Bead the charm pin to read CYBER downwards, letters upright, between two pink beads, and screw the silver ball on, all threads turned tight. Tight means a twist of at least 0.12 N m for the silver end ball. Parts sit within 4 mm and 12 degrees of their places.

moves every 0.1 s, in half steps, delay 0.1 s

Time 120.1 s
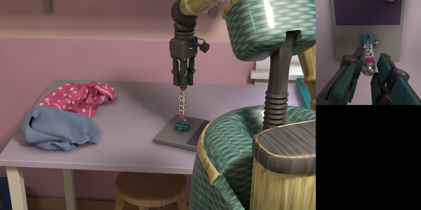C524 R522662661499600500432499427029e577546571

hold
R500500500501496498500
R498500499501476498500
R498500499500450500500
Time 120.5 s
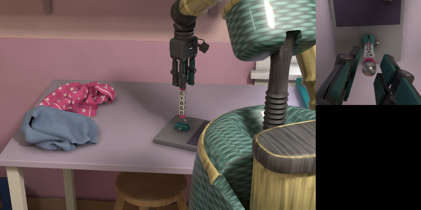C524 R521662661501600500437500423030e575546571

R502500501500422500500
R502500501500402500500e575506547
R500500500500392500500
R500500500500392500500
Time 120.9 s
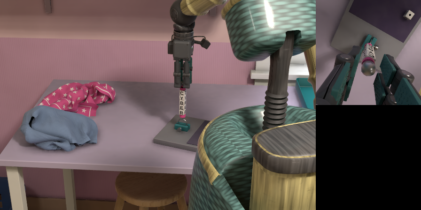C524 R522662661500600500500500400030e589547580

R499498497500392500500e577522554
R499500497500392500500
R502500501498394499500e572534557
R500500500498394499500
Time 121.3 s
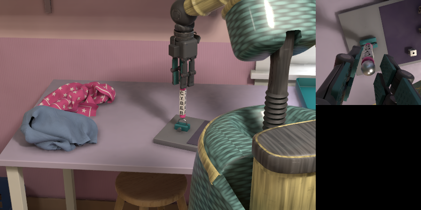C524 R522662661500600501566500425030e601551588

R498500499500392500500
R498500499500392500500e557542550
R500500500500394500500
R502500501500394500500e550548548
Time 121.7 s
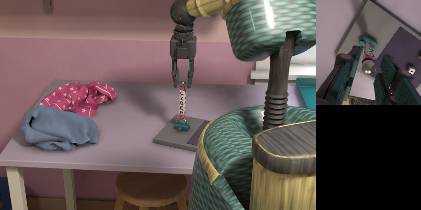C524 R522662661500600500600500496030e615559600

R499500497500392500500
R498500499500392500500e538548544
R498500499498392499500
R500502500498392499500e531548540
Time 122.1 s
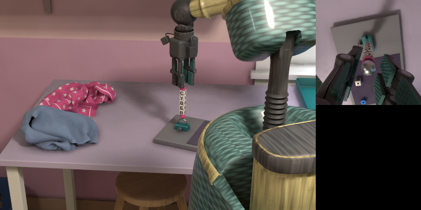C524 R522662661500600500572500570030e624569609

R500500500500392500500
R500500500500392500500e526546531
R499500497500392500500
R498500499500392500500e520546530
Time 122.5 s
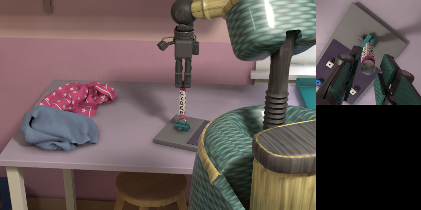C524 R522662661500600500498500600030e631579617

R498500499500392500500
R500502500500392500500e515544526
R501500498500392500500
R501500498500396500500e512538521
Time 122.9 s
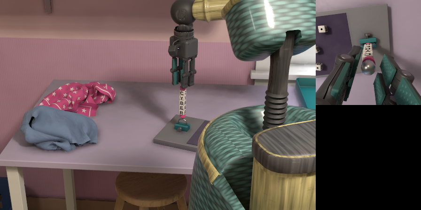C524 R522662661500600500426500567030e634589623

R498500499502414501500
R498502499500436500500
R500500500500464500500e502514507
hold
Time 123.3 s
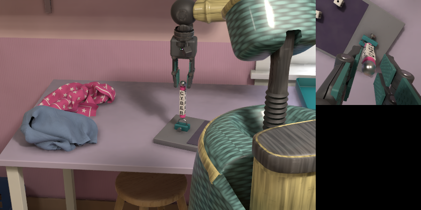C524 R522662661500600500401500513030e636596626

hold
R499498497500500500483
hold
hold
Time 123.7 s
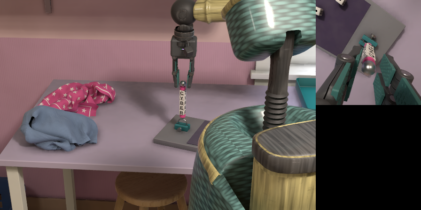C524 R522662661500600500401500513022e637596627

R500500500
R500500500500502500494
hold
hold
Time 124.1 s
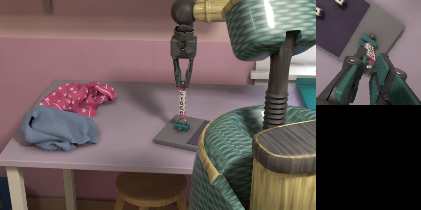C524 R522662661500600500401500514015e636596626

R500500500500524500500
R500500500500552500500e494484492
R500500500500578500500
R500500500500598500500e491468482
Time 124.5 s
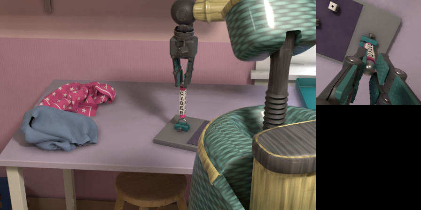C524 R522662661500600500408500539015e636594626

R500500500500606500500
R500500500500606500500e486460477
R500500500500608500500
R500500500500608500500e481458475
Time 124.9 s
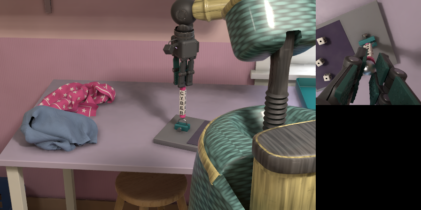C524 R522662661500600500472500596015e633583620

R500500500500608500500
R500500500498608499500e476458471
R500500500498608499500
R500500500500608500500e471456467
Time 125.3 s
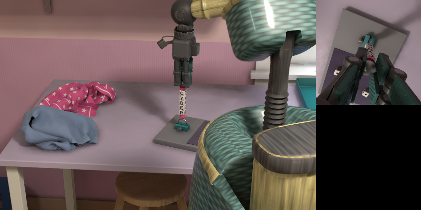C524 R522662661500600500542500591015e629577615

R500500500500608500500
R500502500500606500500e464454463
R500502500500608500500
R500502500500608500500e455456456
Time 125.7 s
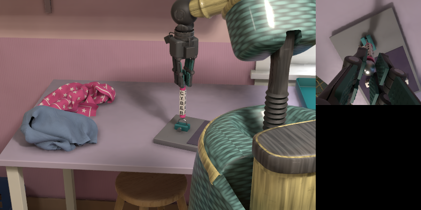C524 R522662661499600500595501532015e622567607

R500502500499608497500
R500502500499606497500e446458453
R500502500501606498500
R500502500501608498500e437462448
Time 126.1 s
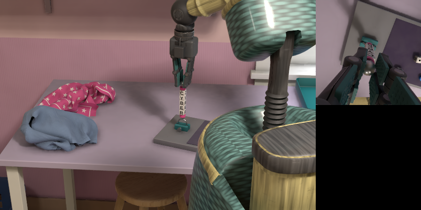C524 R522662661499600500588500453015e612557597

R500502500501608498500
R500502500501606498500e431470448
R500502500501608498500
R500502500501608498500
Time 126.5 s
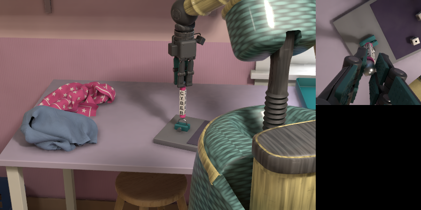C524 R522662661499600500526500404015e599550586

R500502500501608498500e420484447
R500502500501604498500
R502502501500586500500
R502502501501564498514
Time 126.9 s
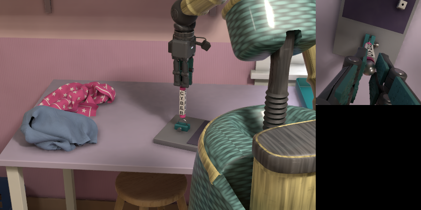C524 R522662661499600500450500413015e582546575

R502502501501536498500
hold
hold
R498500499500494500500
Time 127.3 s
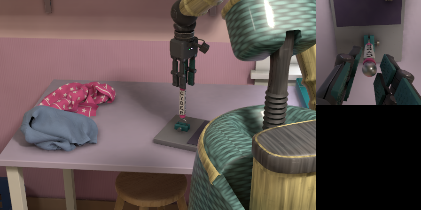C524 R522662661500600500432500427029e575546570

R498500499500474500500e524502516
R498500499500450500500
R502498501500422500500e561504539
R500498500500402500500
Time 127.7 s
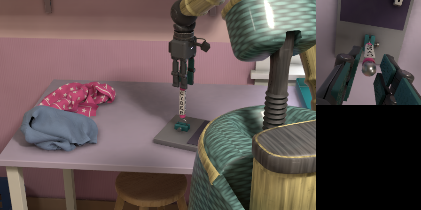C524 R522662661500600500463500407029e583546575

R500500500498394499500e579514555
R498502499498392499500
R500500500500394500500e576524556
R499500497500392500500
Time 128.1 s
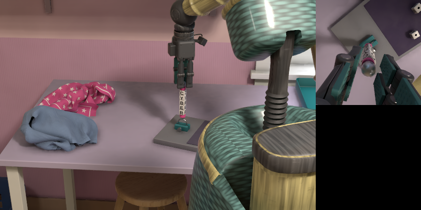C524 R522663661500600500532500405029e595549584

R501498498500392500500e569534554
R500500500500392500500
R500500500500394500500e561542553
R498500499500394500500
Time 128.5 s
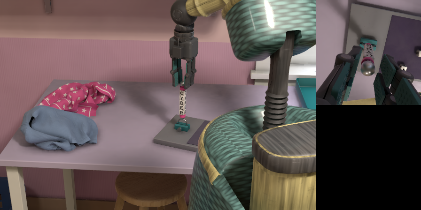C524 R522662661500600500595500468029e613558598

R500500500500392500500
R500500500498392499500e546548546
R498500499500392500500
R500502500500392500500e539550542
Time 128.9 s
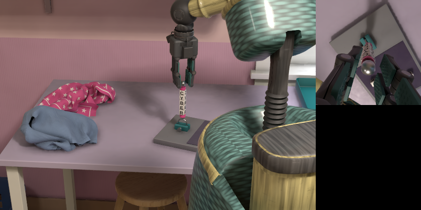C524 R522662661500600500593500538029e621565606

R499500497500392500500
R500500500500392500500e530548537
R500500500500392500500
R500500500500392500500e523546533
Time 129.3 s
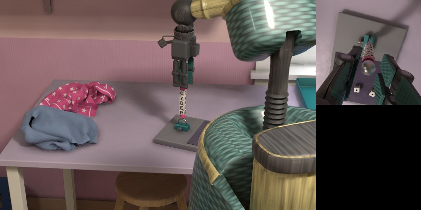C524 R522662661500600500536500593029e629575614

R499500497501392498500e521548532
R498500499500394500500
R498502499500392500500e515542526
R500500500500392500500
